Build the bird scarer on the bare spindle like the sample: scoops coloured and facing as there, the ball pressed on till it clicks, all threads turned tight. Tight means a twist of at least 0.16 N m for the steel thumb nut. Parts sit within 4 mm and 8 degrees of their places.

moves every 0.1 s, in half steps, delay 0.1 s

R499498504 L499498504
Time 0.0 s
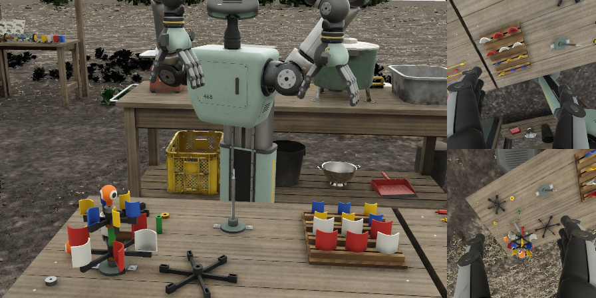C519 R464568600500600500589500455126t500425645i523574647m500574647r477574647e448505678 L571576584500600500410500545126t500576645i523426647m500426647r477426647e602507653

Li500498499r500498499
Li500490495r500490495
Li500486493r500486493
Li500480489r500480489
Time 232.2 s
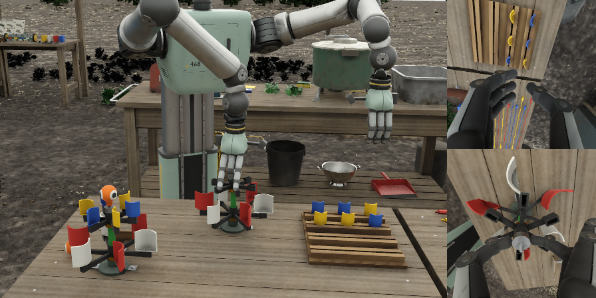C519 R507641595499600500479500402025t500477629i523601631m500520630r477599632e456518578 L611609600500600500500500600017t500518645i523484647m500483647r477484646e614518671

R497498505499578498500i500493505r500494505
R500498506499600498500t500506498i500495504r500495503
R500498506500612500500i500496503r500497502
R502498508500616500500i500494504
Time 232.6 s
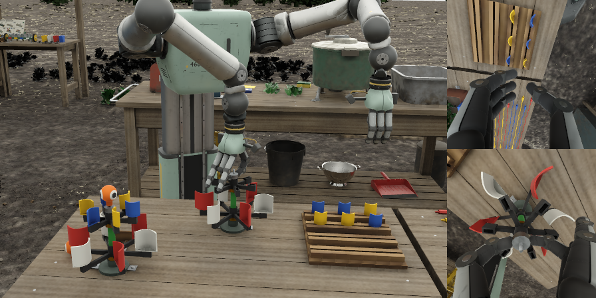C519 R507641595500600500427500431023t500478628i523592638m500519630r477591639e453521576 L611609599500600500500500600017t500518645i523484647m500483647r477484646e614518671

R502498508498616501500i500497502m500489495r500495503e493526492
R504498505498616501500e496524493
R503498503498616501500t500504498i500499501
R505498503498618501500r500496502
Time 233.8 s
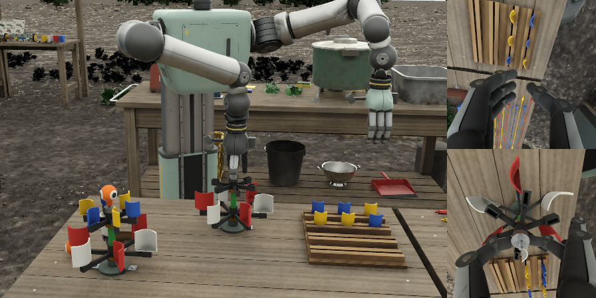C519 R508641595500600500524500597021t500478628i523588641m500517630r477580645e447539570 L611609600500600500500500600017t500518645i523484647m500483647r477484646e614518671

R498498499498616501500e500496500
R496498501498604501500
R496498501500586500500
R497498503500552500500
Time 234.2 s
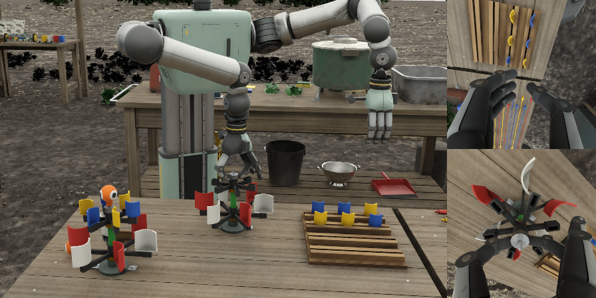C519 R508641594500600500587500549021t500478629i523588641m500516630r477580645e446540570 L611609600500600500500500600017t500518645i523484647m500483647r477484646e614519671

hold
R499498502
hold
Rt500506498m500493497r500499500
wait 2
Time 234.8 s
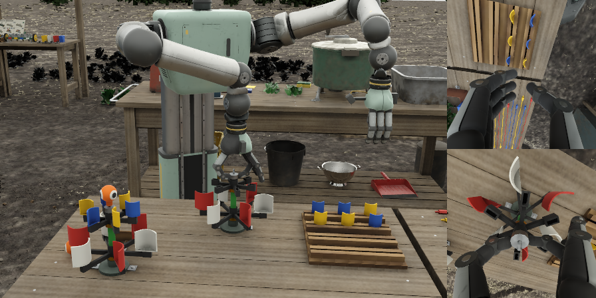C519 R508641594500600500593500536021t500477629i523588641m500516630r477578645e446542570 L611609600500600500500500600017t500518645i523484647m500483647r477484646e614519671

hold
Rt500509496i500502498m500489495r500501499
R499498502499502498500t500515492i500504497m500479487r500503498e502490501
R499498502499510498500t500522487i500503498m500471478r500503499e505482503
R497498503500520500500i500503498m500471478r500501500e507480504
R497498503500526500500t500523486m500470478r500498501
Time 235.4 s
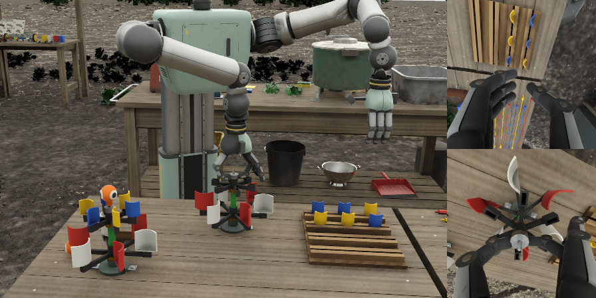C519 R508641594500600500596500529019t500479628i523588641m500515629r477581643e446539570 L611609600500600500500500600017t500518645i523484647m500483647r477484646e614519671

R499498502500530500500m500469478
R499498502500528500500i500501499
R499498502500524500500r500499501
R499498502500516500500
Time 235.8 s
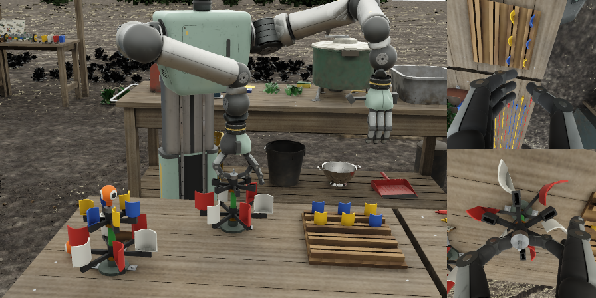C519 R508641594500600500599500512019t500479628i523586642m500515629r477579645e446539570 L611609600500600500500500600017t500518645i523484647m500483647r477484646e614519671

hold
hold
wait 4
R499498502498504501500
R499498502498512501500
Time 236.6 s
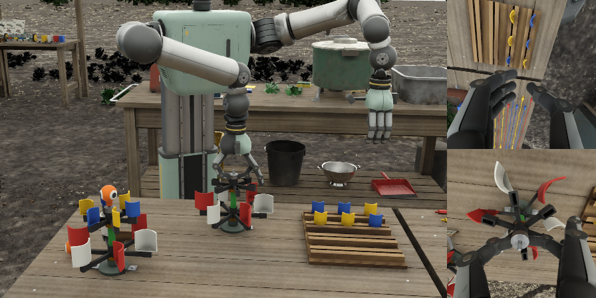C519 R508641594500600500600500508019t500479628i523584643m500515629r477578645e446540570 L611609600500600500500500600017t500518645i523484647m500483647r477484646e614519671

R499498504500520500500e502498499
R499498504500528500500
R499498502500530500500
R499498504500530500500
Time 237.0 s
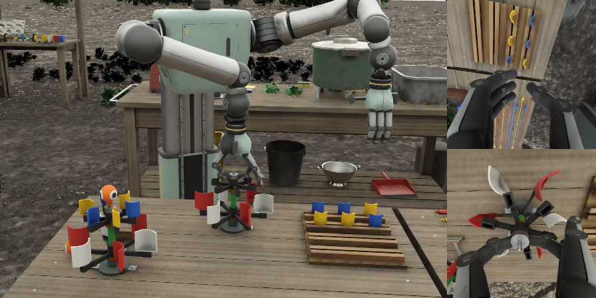C519 R508641594500600500600500493019t500479629i523584643m500515630r477578645e446540570 L611609599500600500500500600017t500518645i523484647m500483647r477484646e614518671

R499498504498526501500
R499498502498516501500
hold
R499498502
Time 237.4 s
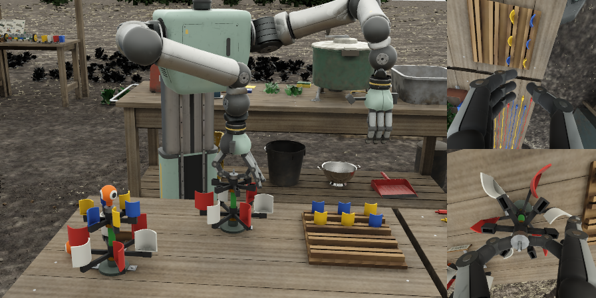C519 R508641594499600500598500479019t500479629i523584643m500516630r477578645e446541570 L611609600500600500500500600017t500518645i523484647m500483647r477484646e614518671

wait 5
Lt500503502i500495502m500497501r500495502
Lt500517505i500482504m500484504r500482504
Lt500535505i500451502m500463504r500451503
Lt500550500i500432490m500451500r500432490
Lt500542497i500439484m500457496r500440484
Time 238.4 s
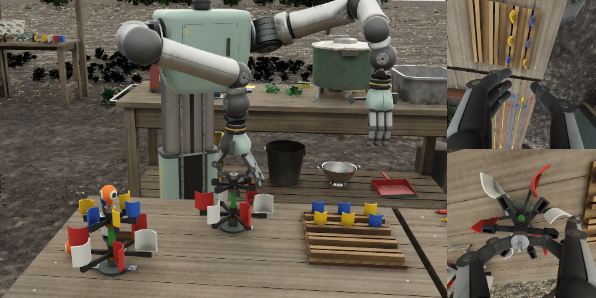C519 R508641594499600500598500480019t500479629i523584643m500516630r477578645e446541570 L611609600500600500500500600044t500530649i523466651m500469651r477466651e614518671

Lr500463484
Lt500517495i500483490r500482490
Lt500509497i500488491r500489492
Li500491493r500491493
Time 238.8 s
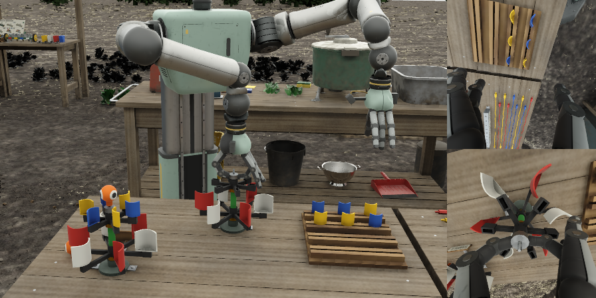C519 R508641594499600500598500480019t500479629i523584643m500516630r477578645e446541570 L611609600500600500500500600125t500570647i523406636m500427647r477406636e614518671

R499498502499512498500
R499498502499524498500e498498501 Lr500496496
R499498502500532500500e504482501
R499498502500536500500 Lr500499499
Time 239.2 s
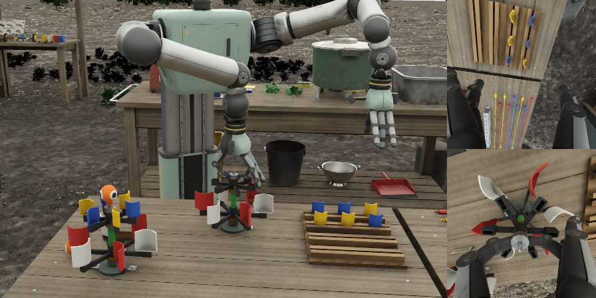C519 R508641594500600500596500472019t500479629i523584643m500516630r477578645e445541570 L611609600500600500500500600126t500576645i523398629m500426647r477398630e614519671

R500498508500528500500t500512493i500502499m500483491e507496502
R501498510500514500500t500499500i500501500m500500501e507496502
Rm500501501e507500502
Rt500498500m500501500
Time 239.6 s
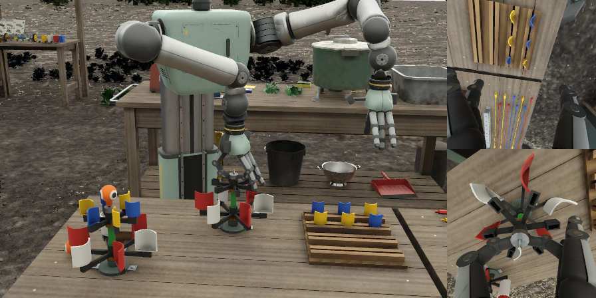C519 R507641593500600500589500455020t500478629i523584643m500516630r477578645e446538570 L611609599500600500500500600126t500576645i523397629m500426647r477397629e614518671

Ri500499500
Rt500499499i500501500m500501499r500502499
Rt500496500i500504498m500505500r500506497
Rt500494500i500511493m500509499r500514492
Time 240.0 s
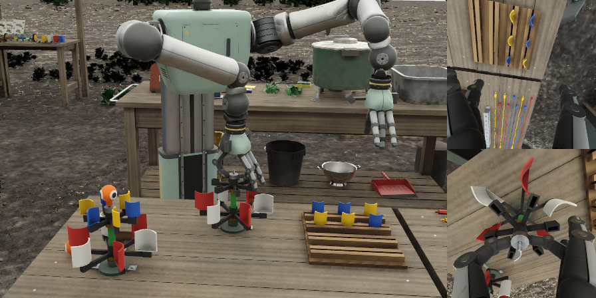C519 R507641594500600500589500455024t500476629i523584643m500518631r477578645e446539570 L611609600500600500500500600126t500576645i523397629m500426647r477397629e614519671

Rt500494501i500510493r500514492
Rt500497500i500512491m500504500r500513491
Rt500501500r500511492
Ri500507494m500499501r500509493
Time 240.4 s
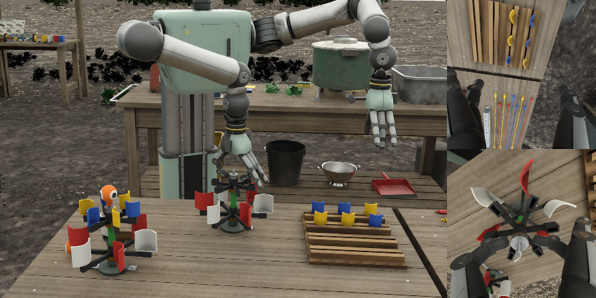C519 R508641594500600500589500455038t500471629i523594637m500526630r477593637e446539570 L611609600500600500500500600126t500576645i523397629m500426647r477397629e614519671

R496490501i500504496r500507495 L496500501500504500500t500496500m500503499
R496474501i500504497 L494502500500510500500t500493500m500507499
R494456495t500501500 L489504499500516500500t500490500m500510500
R485442486500502500500e480446504 L487506500500520500500t500489500m500510500
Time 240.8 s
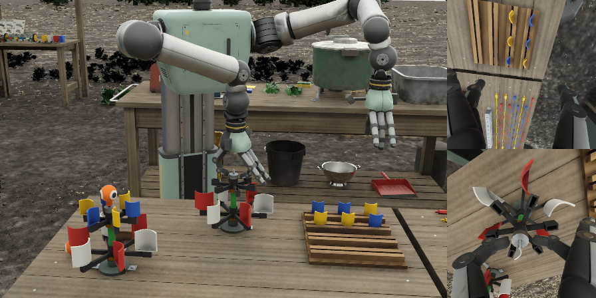C519 R508639594500600500589500455035t500472629i523598633m500525631r477601630e446537570 L611610599499600500504500600125t500572645i523397629m500430647r477397629e614519670

R465438461r500502498e458434505 L485510498502528499500t500490500m500510500
R442442432500504500500e425446502 L480514498502538499500t500492500m500511500
R425448412502506499500e404462502 L475518495502544499500t500494500m500511500
R416450404500506500500 L475518493500548500500t500494500m500512500
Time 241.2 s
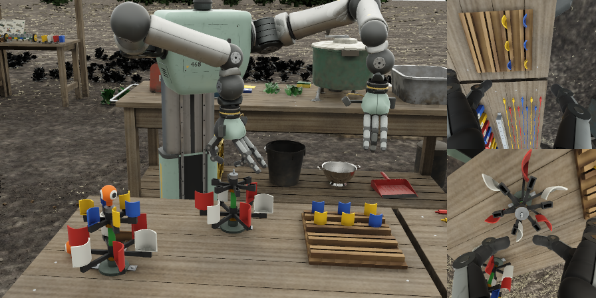C519 R501626586500600499589500454034t500473629i523602629m500525631r477601631e436526571 L609612599499600501525499597101t500561645i523397629m500442647r477397629e613519668

R419452406500506500500 L475520495500548500500t500494499m500512500
R421452407500506500500e426470517 L477520494500550500500t500493499m500512500
R422456409501506502500e442460522 L480520496502550501500t500492499m500511500
R421456407499506502500e452468521 L478520496502550501500t500491500m500512500
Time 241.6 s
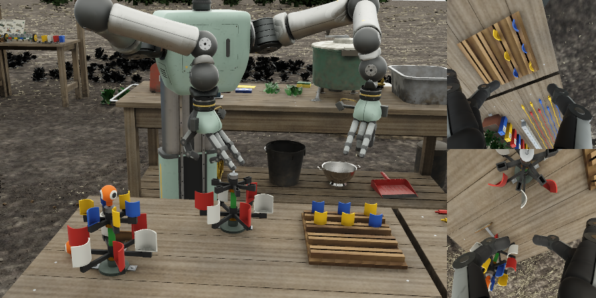C519 R484616565501600500586500450034t500473629i523602629m500525631r477601631e415519573 L604617597500600502558498582080t500554645i523397629m500456647r477397629e612519665

R421460407498506501500e457484515 L478520496501550502500t500491500m500512500e493514477
R424468410500506500500e467494510 L477520494501550502500t500491500m500512500e495518478
R435482426500506500500e483500505 L477520494501550502500t500491500m500512500
R456500453 L477520494501550502500t500491500m500512500
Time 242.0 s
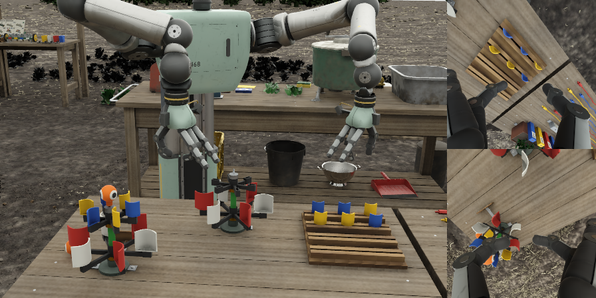C519 R466607543501600501584500445034t500473629i523602629m500525631r477601631e403515578 L599622595500600504586499550055t500544645i523397629m500471647r477397629e610522660

R478508477 L477520494501550502500t500490500m500507500e493518477
R492506494 L478520496502550501500t500489500m500505500e492522475
L480522496502550501500t500488500m500504500e487512472
L478522496501552502500t500488500
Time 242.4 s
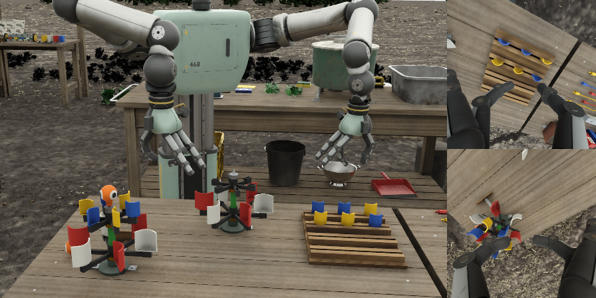C519 R461609538500600501583500445034t500473629i523602629m500525631r477601631e403516578 L595626594500600505598499520037t500535645i523397629m500480647r477397629e609524657

L478520496501552502500t500488500e489512476
L477520494501550502500t500498500m500504499e491522478
R501498502 L477520494501550504500t500495498i500502502m500511496r500503503e489518476
L478520496501550504500t500498500i500500499m500501500r500500499e486514475
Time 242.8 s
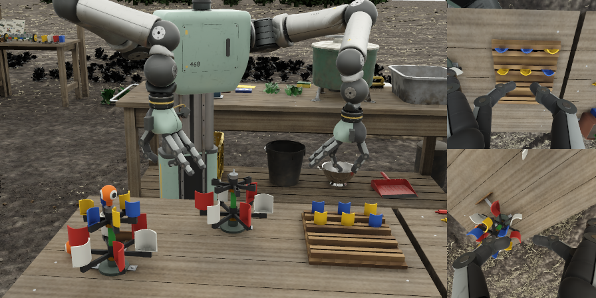C519 R461609538500600500583500445034t500473629i523602629m500525631r477601631e403516577 L590632592500600506597501477022t500524645i523397629m500484646r477397629e606527651

L480520496501548502500t500495500m500497501e486516475
L480520496501548502500r500499499e489524478
L477520494501550504500t500499500i500498498m500501500
L477522494501550504500t500498500i500498498m500499500r500497498
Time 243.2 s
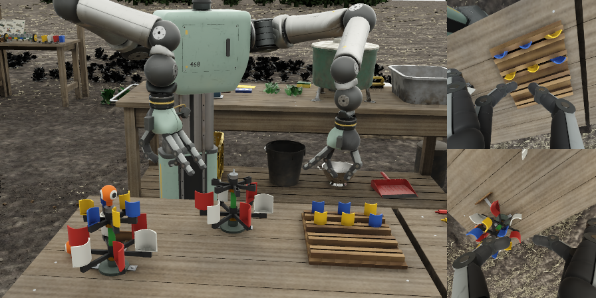C519 R462609538500600500583500445034t500473629i523602629m500525631r477601631e403516577 L585637591500600507582504443018t500520645i523401632m500484647r477400632e604531647

L477520494501550504500r500497497
L478520496501550504500r500498498e485516477
L478522496501550504500i500498498e487524479
L480524496501550504500
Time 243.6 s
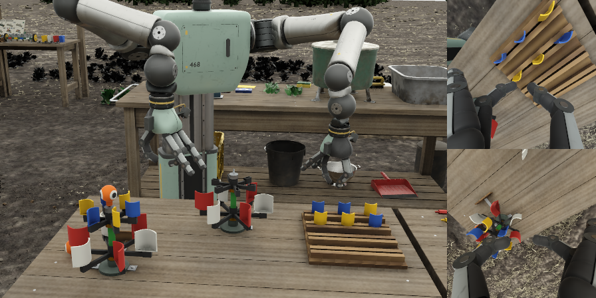C519 R462609538500600500583500445034t500473629i523602629m500525631r477601631e403515577 L581641589500600509555507417017t500519645i523402633m500484646r477398629e601533643

L480526496501550504500
L480526496501548504500i500498498
L480526496501546504500e486526481
L480528498501542504500i500497497e486532481
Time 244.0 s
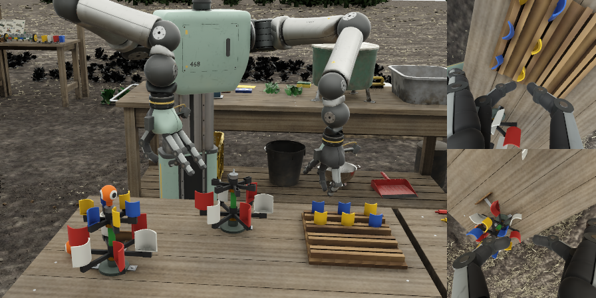C519 R462609538500600500583500445034t500473629i523602629m500525631r477601631e403515577 L577647588500600510525509404017t500518645i523404635m500484647r477397629e598535639

L485528498501534504500
L489526499501526502500i500495496
L492522500499518502500
L496518501498510501500
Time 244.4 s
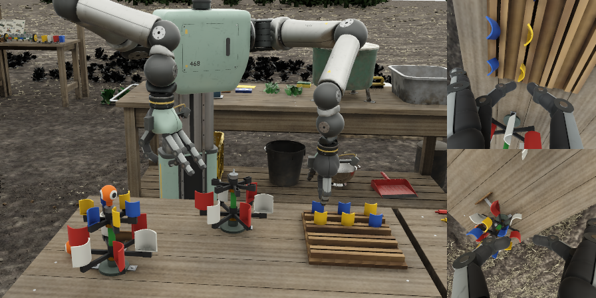C519 R462609538500600500583500445034t500473629i523602629m500525631r477601631e403515577 L574653586501599511498511401017t500518645i523405635m500484647r477397629e595540636

L499514502500504500500i500496496
Li500496496
hold
hold
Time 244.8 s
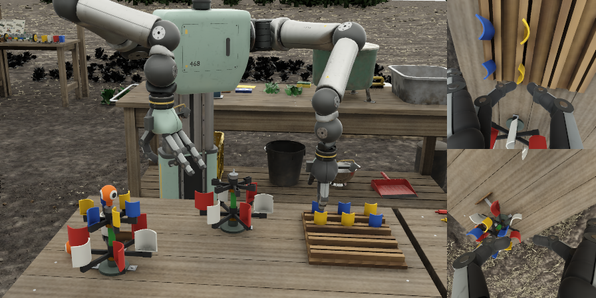C519 R462609538500600500583500445034t500473629i523602629m500525631r477601631e403515577 L573656586501599511494511401017t500518645i523401633m500484647r477397629e595542635

hold
L501498504
R501498504
L501498504
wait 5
L503510503
L506522505500498500500
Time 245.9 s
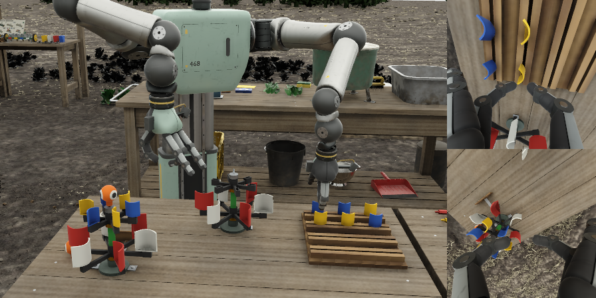C519 R462609538500600500583500445034t500473629i523602629m500525631r477601631e403515577 L573656586501599511494511401017t500518645i523401633m500484647r477397629e595542635

L506530506
L506532505
L501530504
L499524502t500499500m500502500
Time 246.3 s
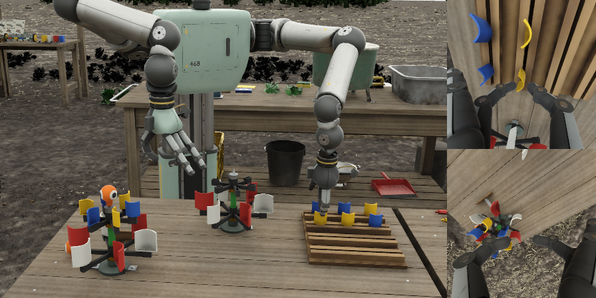C519 R462609538500600500583500445034t500473629i523602629m500525631r477601631e403515577 L575663587500599511495511401017t500518645i523401633m500484647r477397629e594547635

L499514502t500496500m500505500
L501506504
Lt500496500m500505500
Lt500496500m500505500
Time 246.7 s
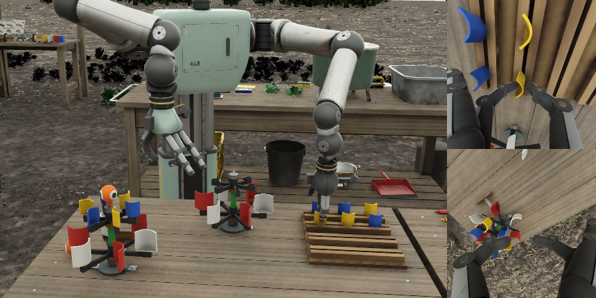C519 R462609538500600500583500445034t500473629i523602629m500525631r477601631e403515577 L574666587500599511494511401011t500516645i523401633m500487647r477397629e594548634

Lt500496500m500505500
Lt500496500m500505500
Lt500496500m500505500
Lt500498500
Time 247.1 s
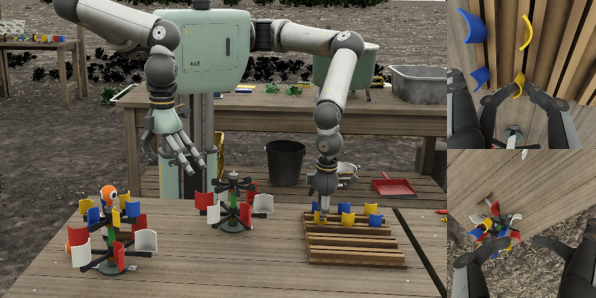C519 R462609538500600500583500445034t500473629i523602629m500525631r477601631e403515577 L575666587500599511495511401002t500512645i523401633m500492647r477397629e594548634

Lt500495498i500497497m500509496r500502501
L499496502t500489495i500500499m500517491r500506505
L499484502t500485492i500503503m500523486r500506505
L498468507498496501500i500505504r500506505
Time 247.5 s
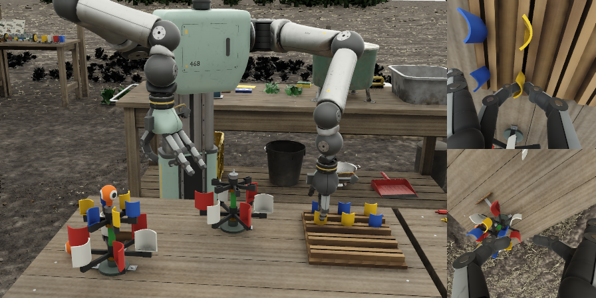C519 R462609538500600500583500445034t500473629i523602629m500525631r477601631e403515577 L574666587500599511495511401000t500511645i523402634m500495647r477400631e594548634

L491456524498484499500t500485492i500505504m500522487r500506505
L478450544497468497500t500485493i500505503r500507505
L462452568497450497500i500504503r500507504
L451456586497436497500r500507504e541484546
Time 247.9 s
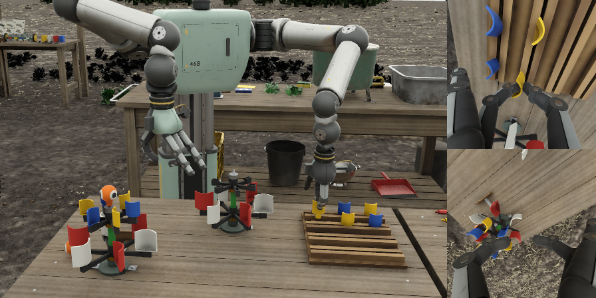C519 R462609538500600500583500445034t500473629i523602629m500525631r477601631e403515577 L571656593500600509512509401000t500510644i523410639m500495646r477408638e601543642

L446460596497428497500r500507504e537490545
L445464594495426497500r500507504e532498543
L441462587496424499500r500507504e523500533
L437460580498420499500r500507503e511496515
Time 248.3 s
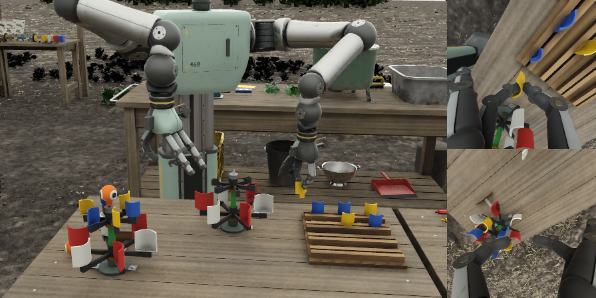C519 R462609538500600500583500445034t500473629i523602629m500525631r477601631e403516577 L561649610500600505554504416000t500510644i523411640m500495646r477415642e607541650

L432460565498418499500e499494496
L426462552498416501500e488492481
L423462534499416502500
L418458519497414503500e458484450
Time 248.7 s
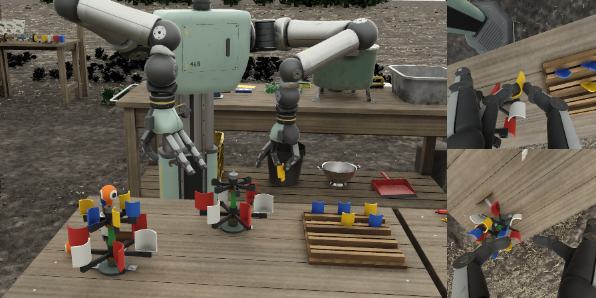C519 R462609538500600500583500445034t500473629i523602629m500525631r477601631e403516577 L545640625499600501595501469000t500510644i523411640m500495646r477422645e606539648

L418460500499416502500e441460439
L416460484499416504500e433456437
L415460468497418505500e434470443
L416462457497420505500e429478446
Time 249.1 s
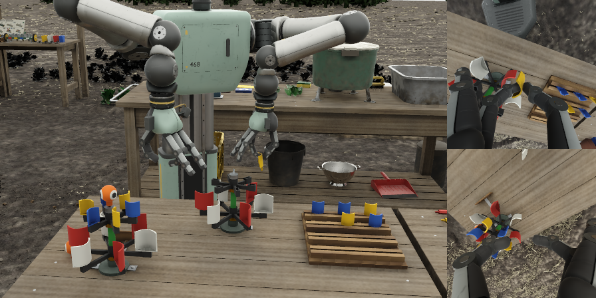C519 R462609538500600500583500445034t500473629i523602629m500525631r477601631e403515577 L529632624498600497597502523000t500510644i523411640m500495646r477422645e596533638

L416464444498422507500e418460452
L418468437498426507500e423464459
L419474435498428507500e428486462
L425482439498432507500e435504466
